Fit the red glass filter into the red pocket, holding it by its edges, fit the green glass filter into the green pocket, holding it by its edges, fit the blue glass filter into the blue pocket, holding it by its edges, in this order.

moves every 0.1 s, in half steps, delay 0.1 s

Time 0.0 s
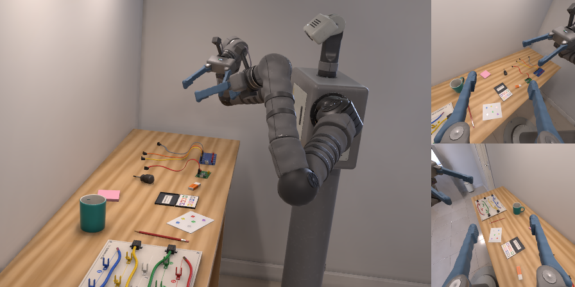C518 R492603710459545421411500546124e520631823 L503596658439548563574504567124e559626562

hold
R500502500
R498510498502500500500
R496524494506498498500e500494502
R492542490512498496500e498488504
R488562486516498492500e498484506
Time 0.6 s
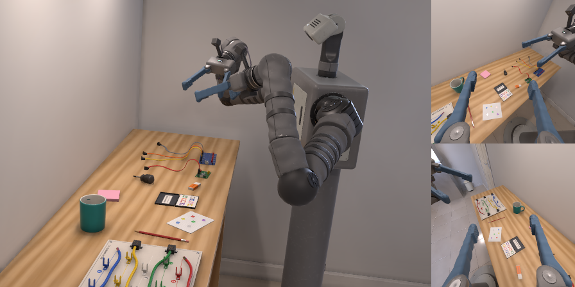C518 R492605710460547421411499545124e520631823 L503596658439548563574504567124e559626562

R486584486520498489500e498482506
R486604488526498487500e500478508
R486622494530498485500e502476510
R488636504532498485500e504474512
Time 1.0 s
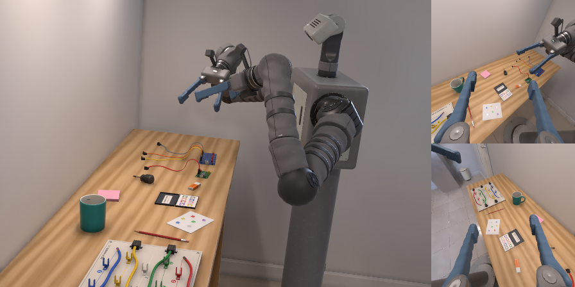C518 R490619707464558427410499544124e520628824 L503596658439548563574504567124e559626562

R488650514534498483500e506474516
R493658526536498483500e508474516
R499664538536500483500e508474516
R503662550536500483500e510476516
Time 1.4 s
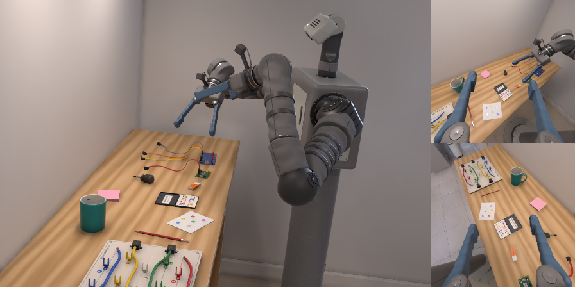C518 R488643709471573439409499542124e521624826 L503596658439548563574504567124e559626562

R508656560536500483500e510476516
R512644566534500483500e510478516
R516630568530502485500e510480514
R518612566526502487500e510484512
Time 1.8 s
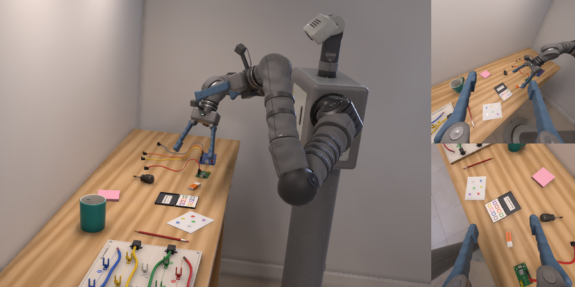C518 R489669718478586454409499542124e522620829 L503596658439548563574504567124e559626562

R518592558522502487500e508488510
R515568546516500490500e506490508
R511544532512500494500e504492504
R506524518
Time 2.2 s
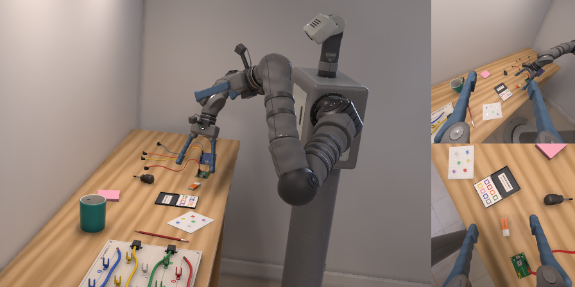C518 R491683727483592464410500543124e524618831 L503596658439548563574504567124e559626562

hold
hold
hold
hold
R502510500500500500460
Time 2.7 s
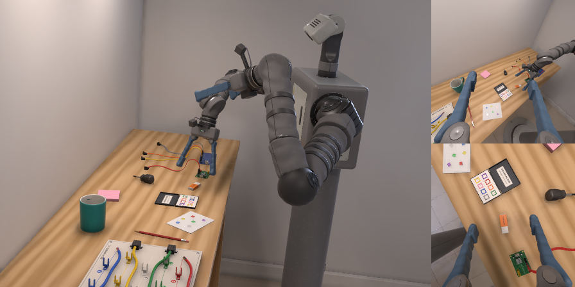C518 R492685729484593466410500543124e524618831 L503596658439548563574504567124e559626562

R502520500500500500460
R504536502498500500460
R504548502
R504554502498500500460
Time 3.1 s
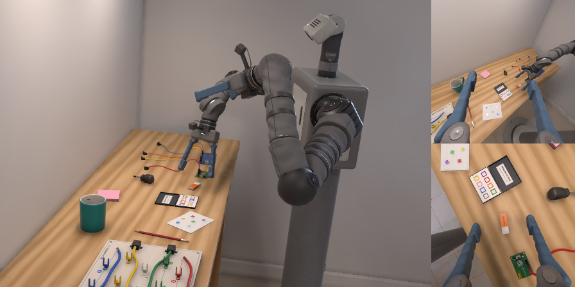C518 R492689729484593466410500543098e524619831 L503596658439548563574504567124e559626562

R504554502498502500460
R502546502498502502461
R502540502
R500532500
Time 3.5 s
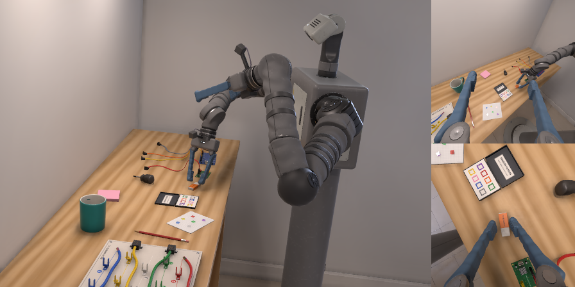C518 R493697729484592465410500543032e526623831 L503596658439548563574504567124e559626562

R500524500500500500500
hold
hold
hold
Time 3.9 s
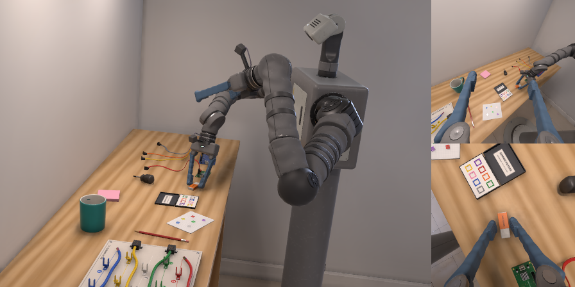C518 R493701729483592465410500543032e526625831 L503596658439548563574504567124e559626562

R500504500500500500483
hold
hold
hold
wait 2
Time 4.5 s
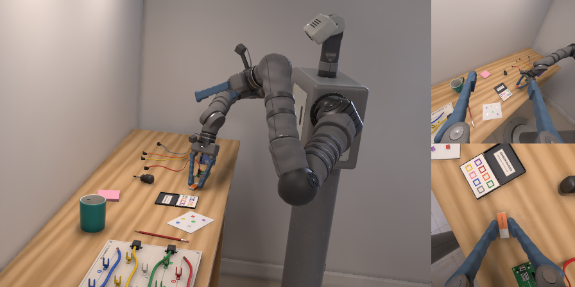C518 R493701729484592465410500543021e526625831 L503596658439548563574504567124e559626562

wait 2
R500494500500510500490 L496512482498502498460
R500484496500520498500 L491526460494504496460
R500472482500534498500 L486546428490508492460
R499464470500542496500 L481562406486510490500
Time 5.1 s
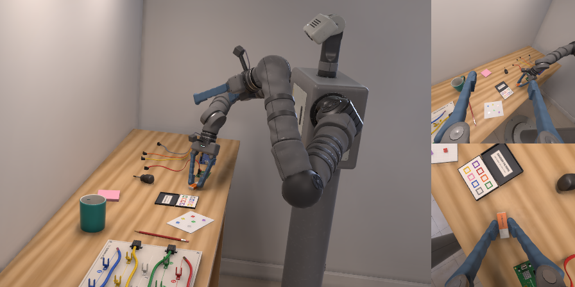C518 R493700729482592466413501549021e526626831 L503599655441550564575505566124e562627561

R499464460500548496500 L479574391484512488500e597512471
R499468452500550496500 L477580385482512488460e589502476
R499474448500552496500 L479582383482512487460e579494480
R501478446498552496500 L479586383482512487460
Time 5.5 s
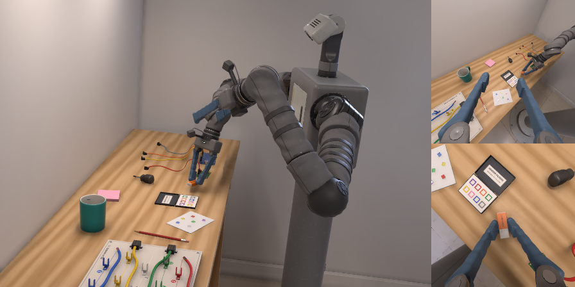C518 R493694722476593471429503570021e521627825 L499610638449558563580505560055e577630557

R500480444498554496500e440510420 L479588385480512487500
R500482444498554496500 L479590387480512489500
R500486442500552496500 L479590389480512489500
R502488442500552494500e437484404 L479594391482512488500
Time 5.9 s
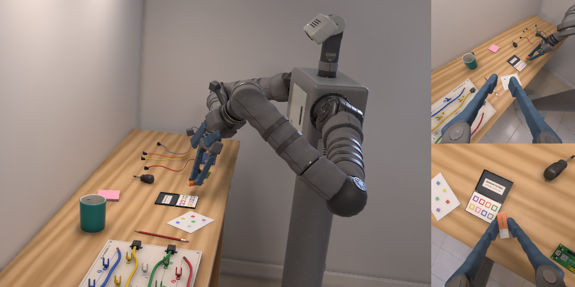C518 R493691714471593479453505588021e511629813 L496625619458568560584505554028e587627555

R502490442500552494500e437466400 L481596392480512487500
R500490444500552496500e439450398 L481600394480512487500
R500490444500552496500e445448397 L481604398480512487500
R502492444500552496500e453446397 L483610402482512488500
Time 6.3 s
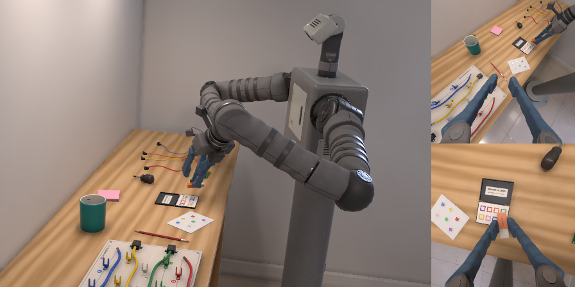C518 R494689704469594488480506598021e501626797 L493640602467576555588504547028e590623553

R502492444500552494500e461446397 L486616410482512488500
R502494442498552494500e467448397 L486618420482512488500
R500494442498552496500e475450399 L490616436482510488500
R500496442498552496500e481454400 L493608454484510488500
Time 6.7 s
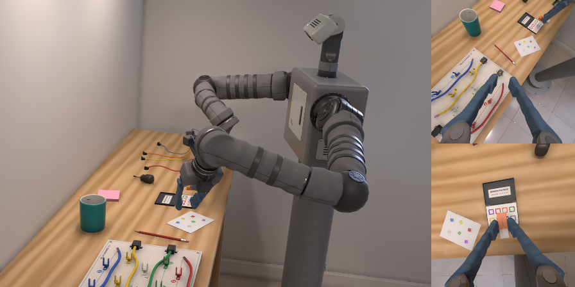C518 R494688695469595497510507599021e494617780 L490659587476583550592502540028e587624554

R502496442498552496500e487464404 L495590470486508492500
R502496442498552496500e493470408 L498570484488506494500
R502498442498552494500e498484414 L500542492
R502500442498552494500 L500522498
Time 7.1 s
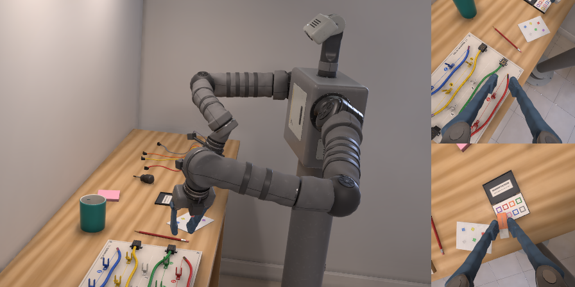C518 R494688685472596505539507592021e492611764 L490673582483588545593500536028e584628555

R502500442498552496500
R504502442498552496500
R504502442498550496500 L500500500
R504504440498552496500
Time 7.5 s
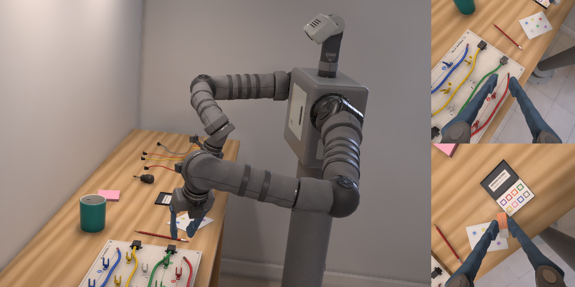C518 R495688676478597512564505577021e493611751 L490675582483588544593500535028e583628555

R504506442498552496500
R504508440498552496500
R504510442498550496500
R504512444498550496500
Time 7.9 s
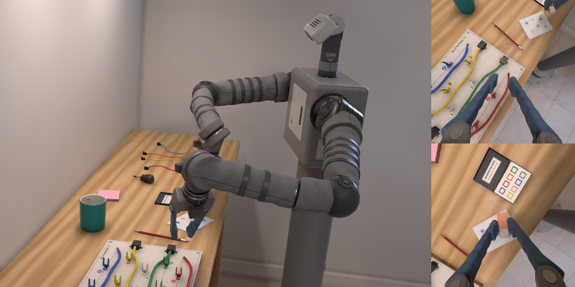C518 R496689666485597517584503555021e496615739 L490675582483588544593500536028e583628555

R505516448498548496500
R503520456498544496500
R501522468498538498500
R501522480498530498500
